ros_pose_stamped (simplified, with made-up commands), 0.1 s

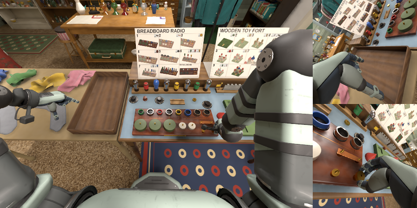R 392 -307 810, 0 0 -100, 86 -52 0, 15, tips 8 26 103, 22 54 105, 5 53 104, -8 36 47. L 402 385 976, 0 0 -100, -86 50 0, 61, tips 12 11 103, 13 -89 104, 5 -36 62, -9 -34 55. Base. Camera 126 0 1397, 59 1 -80, 2 -100 0
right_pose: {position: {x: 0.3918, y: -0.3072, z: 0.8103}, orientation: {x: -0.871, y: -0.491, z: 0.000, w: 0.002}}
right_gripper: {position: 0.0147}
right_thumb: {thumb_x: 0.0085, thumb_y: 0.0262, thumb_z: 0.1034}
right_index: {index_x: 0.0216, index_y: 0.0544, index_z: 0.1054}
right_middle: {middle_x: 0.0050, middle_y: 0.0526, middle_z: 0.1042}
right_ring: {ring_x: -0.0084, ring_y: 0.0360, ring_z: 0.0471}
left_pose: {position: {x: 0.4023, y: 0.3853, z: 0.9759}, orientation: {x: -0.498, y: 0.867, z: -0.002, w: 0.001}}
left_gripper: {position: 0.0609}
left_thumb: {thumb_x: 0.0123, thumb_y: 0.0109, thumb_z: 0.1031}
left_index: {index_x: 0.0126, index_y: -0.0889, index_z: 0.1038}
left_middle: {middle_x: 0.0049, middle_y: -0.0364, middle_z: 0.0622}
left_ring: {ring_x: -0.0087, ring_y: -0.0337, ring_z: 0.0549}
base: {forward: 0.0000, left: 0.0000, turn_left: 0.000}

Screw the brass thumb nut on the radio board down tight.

right_pose: {position: {x: 0.3916, y: -0.3051, z: 0.8111}, orientation: {x: -0.937, y: -0.348, z: 0.000, w: 0.002}}
right_gripper: {position: 0.0003}
right_thumb: {thumb_x: 0.0208, thumb_y: 0.0502, thumb_z: 0.0926}
right_index: {index_x: 0.0177, index_y: 0.0375, index_z: 0.0984}
right_middle: {middle_x: 0.0046, middle_y: 0.0412, middle_z: 0.0992}
right_ring: {ring_x: -0.0084, ring_y: 0.0361, ring_z: 0.0470}
left_pose: {position: {x: 0.4023, y: 0.3863, z: 0.9754}, orientation: {x: -0.498, y: 0.867, z: -0.002, w: 0.001}}
left_gripper: {position: 0.0613}
left_thumb: {thumb_x: 0.0124, thumb_y: 0.0108, thumb_z: 0.1032}
left_index: {index_x: 0.0126, index_y: -0.0898, index_z: 0.1037}
left_middle: {middle_x: 0.0049, middle_y: -0.0364, middle_z: 0.0623}
left_ring: {ring_x: -0.0087, ring_y: -0.0337, ring_z: 0.0546}
base: {forward: 0.0000, left: -0.0001, turn_left: 0.000}
